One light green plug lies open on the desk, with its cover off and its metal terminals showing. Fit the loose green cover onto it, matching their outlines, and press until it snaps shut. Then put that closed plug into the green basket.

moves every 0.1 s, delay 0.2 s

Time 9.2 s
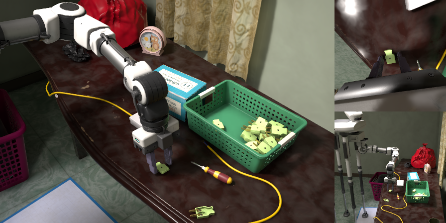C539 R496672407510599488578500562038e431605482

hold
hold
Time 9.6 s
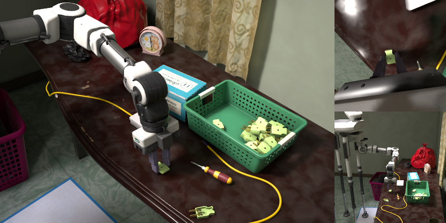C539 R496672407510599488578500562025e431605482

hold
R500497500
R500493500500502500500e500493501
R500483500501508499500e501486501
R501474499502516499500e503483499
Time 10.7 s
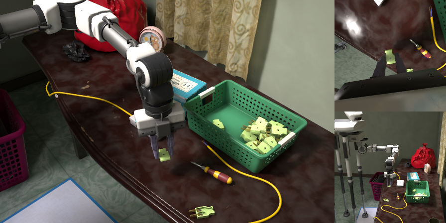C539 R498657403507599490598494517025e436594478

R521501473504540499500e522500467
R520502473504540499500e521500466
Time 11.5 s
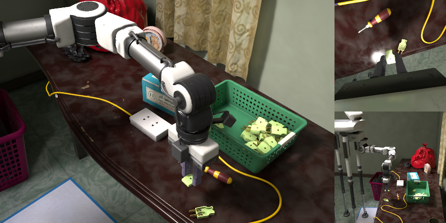C539 R514655381501600498556497417025e454592449

R508500489501516500500
R505500494500509500500
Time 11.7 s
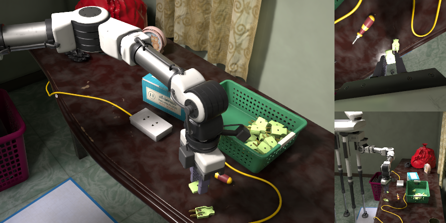C539 R518655376500600499536499407025e456592442

R502500498500504500500
hold
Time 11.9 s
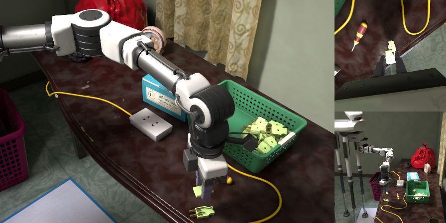C539 R520655374500600500523500403025e457592438

R500500500
hold
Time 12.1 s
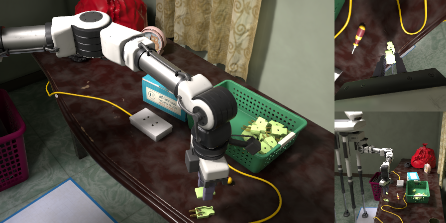C539 R520655373500600500520500402025e457592437

hold
hold
hold
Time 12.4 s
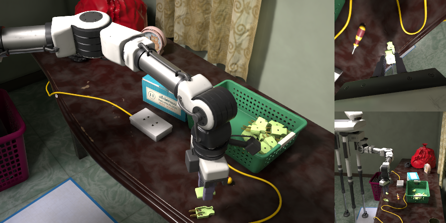C539 R520655373500600500520500402025e457592437

R499507499
R499515499500500501500
R499522498
R500525498
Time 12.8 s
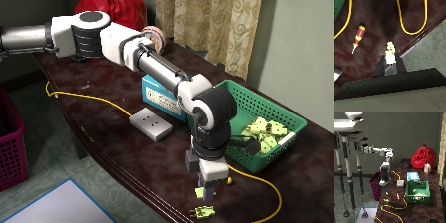C539 R520656373500600500520500402025e457593437

R499524499499500500500
R500520500e500509499
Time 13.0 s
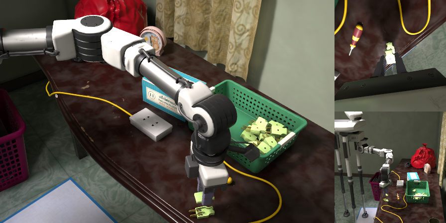C539 R520662373499600500520500402025e457597436

R501514500e501505497
R502508500e501501497
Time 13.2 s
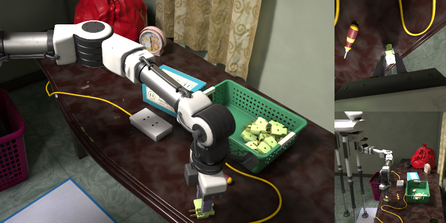C539 R520666372499600500520500402025e457599436

R502504501e501501498
R502503501
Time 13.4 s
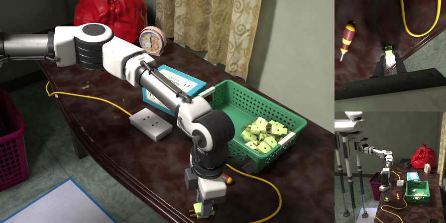C539 R520669372499600499520500402025e457600435

R501502500
R501502500
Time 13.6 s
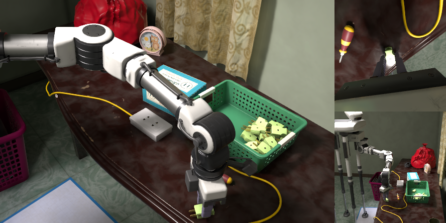C539 R521670373499600499520500402025e457600435

R502502500
R502503500
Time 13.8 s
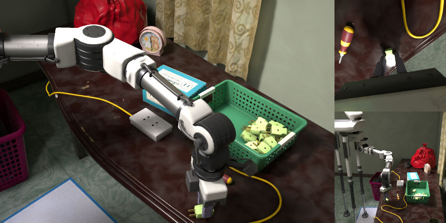C539 R521670372499600499520500402025e457600435

R501504500501500499500
R501505501
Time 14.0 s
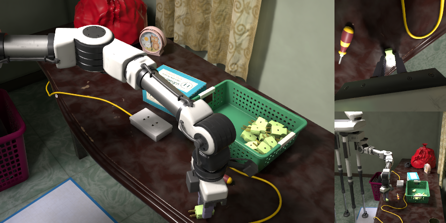C539 R521671372499600499520500402025e457600435

R500508501500500499500
R500511501
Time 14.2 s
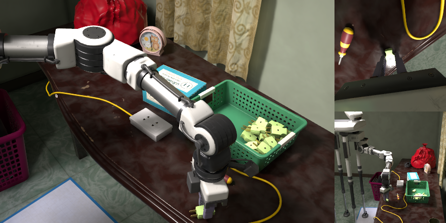C539 R522671372499600500520500402025e457601434

R500512501
R500511501501500500500
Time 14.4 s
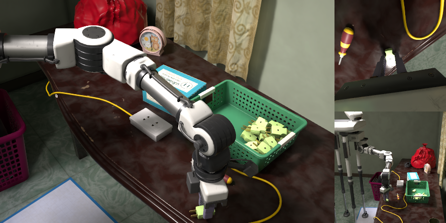C539 R522671372500600499520499402025e457601435

R500507501
R500502501
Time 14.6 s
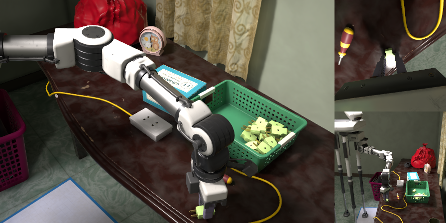C539 R522671372501600499520499402025e457601435

R500493501
R500484501
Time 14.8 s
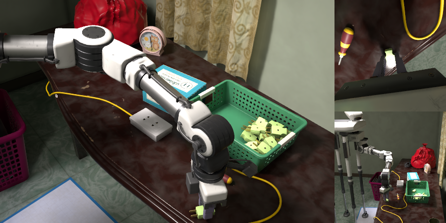C539 R522671372501600500520500402025e457601435

R500471500
R500466499e501480501
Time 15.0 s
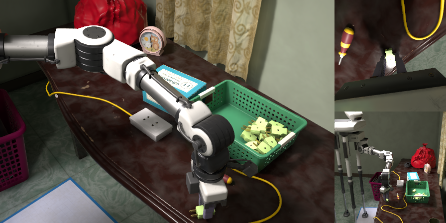C539 R522671373501600500520500402025e457601435

R500470499
R500479500
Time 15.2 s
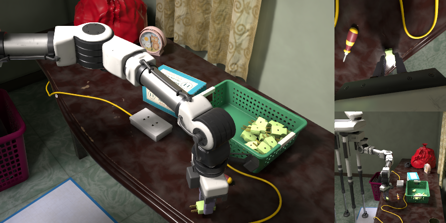C539 R522665373501600500520500402025e457598436

R499489500
R500495500
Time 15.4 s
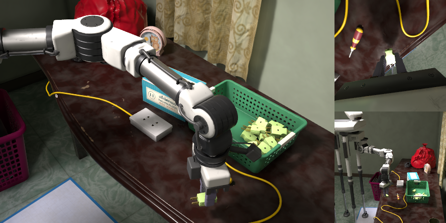C539 R522658373501600500520500402025e458594436

hold
hold
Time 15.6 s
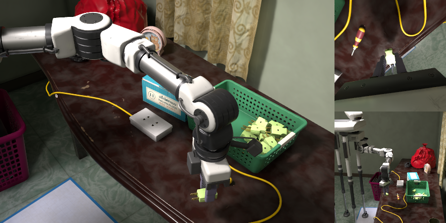C539 R522656373501600500520500402025e457593436

hold
R501496503
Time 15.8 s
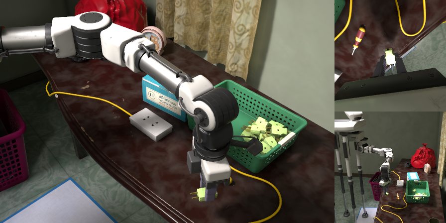C539 R522655373501600500520500402025e458593436

R502490508
R506479519500500499500
R510472531500500498500
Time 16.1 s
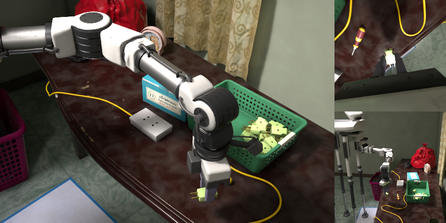C539 R522655373501600500520500402025e457592436

R514471542500500497500e493483524
R515476549501500497500e491485526
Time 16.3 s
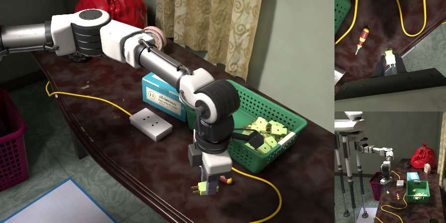C539 R523650378502600500520500402025e456589441

R517483554e490489524
R517490555501500498500e491495523
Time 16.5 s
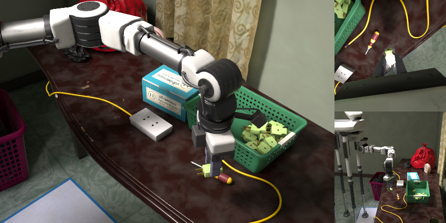C539 R525645384503600500520499402025e456587443

R517496556501500497500e490497523
R517498556501500497500
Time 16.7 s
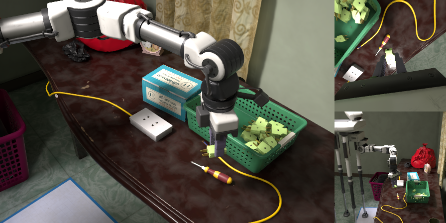C539 R530641398505600501520500402025e453585451

R518501556501500497500
R518501556501500497500
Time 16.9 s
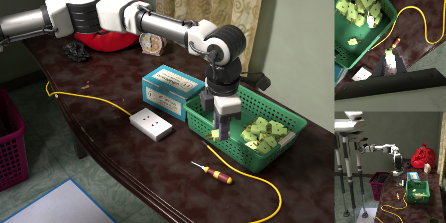C539 R532640407507600501520500402025e452584453

R517502557501500497500
R517501556501500497500e494501510
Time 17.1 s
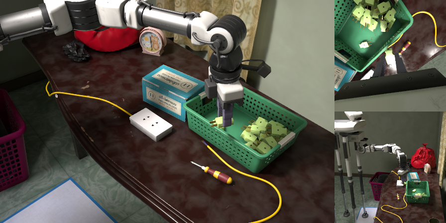C539 R537640421509600502520500402025e449586458

R518503556501499497500e497502505
R518505555501500497500e499504501
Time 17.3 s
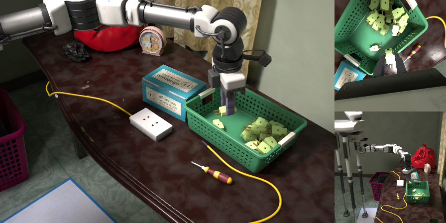C539 R540640433511599502520500402025e448586460

R515509550501500497500e502507499
R513510541e502506497
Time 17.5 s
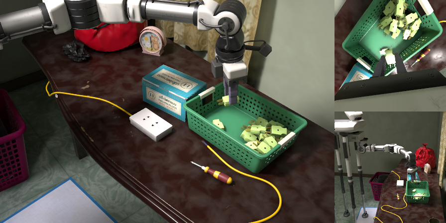C539 R543641442513599503520500402025e448586461

R508508527501500498500
R505506513
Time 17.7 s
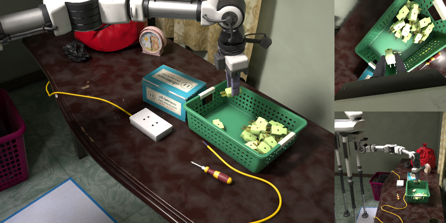C539 R547643455515599503520500402025e449588460

R502504505
hold
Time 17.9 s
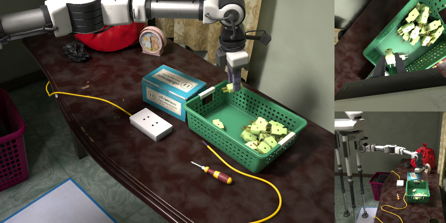C539 R548644459516599503520500402025e449588459

hold
hold
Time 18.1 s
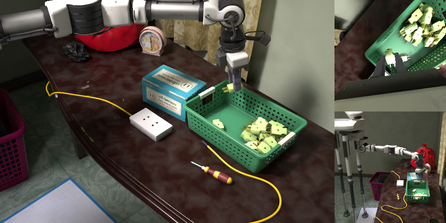C539 R549645460516599504520500402025e449589459

hold
R500504500
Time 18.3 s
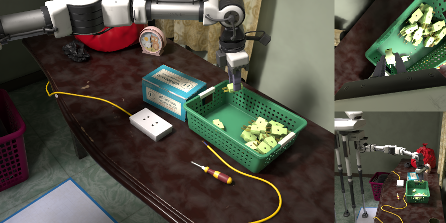C539 R549645460516599504520501402025e449589459

R500508499
R500519499500500499500
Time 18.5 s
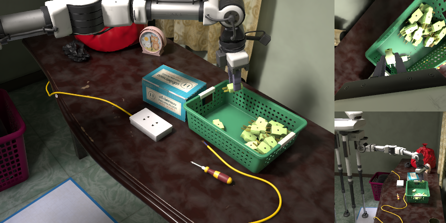C539 R549645460516599504520501402025e449589459

R500529500
R500536501500500499500
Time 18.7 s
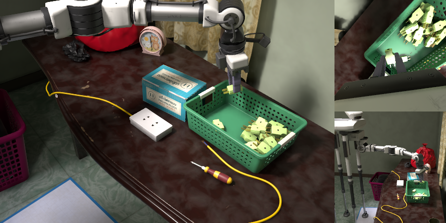C539 R549647460516599504520500402025e449590459

R500537500500500499500
R500535499500500498500
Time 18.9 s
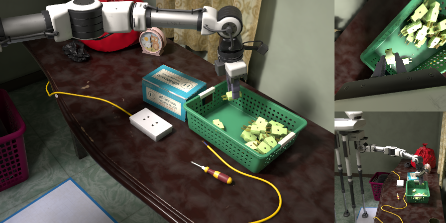C539 R549654460517598504520500402025e449593460

R500530500
R500520500
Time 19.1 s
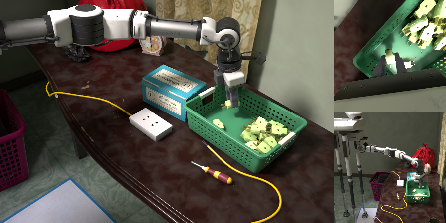C539 R549662460518598504520500402025e449597460

R500510500
R500504500
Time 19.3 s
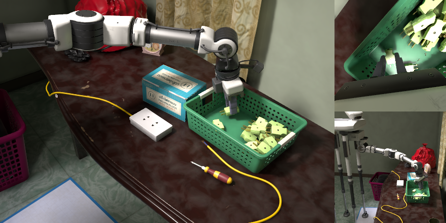C539 R549667460519598504520500402025e448601460

R500502500
hold
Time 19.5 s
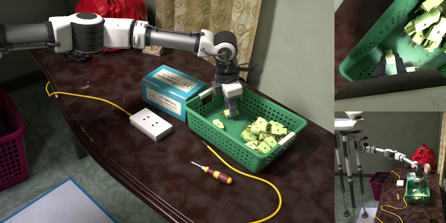C539 R549669460519598504520500402025e448602459

hold
R500500500
